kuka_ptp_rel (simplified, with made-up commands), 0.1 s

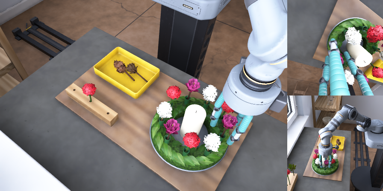R joints -25 -27 47 72 -20 71 -37, 485 423 117, 0 1 -100, 93 -36 0, 57. Torso joints 746. Camera 868 420 681, -48 -34 -81, -59 81 1

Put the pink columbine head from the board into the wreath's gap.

PTP_REL {A1 -0.36, A2 0.45, A3 -1.18, A4 -0.74, A5 -0.79, A6 2.32, A7 -0.87}
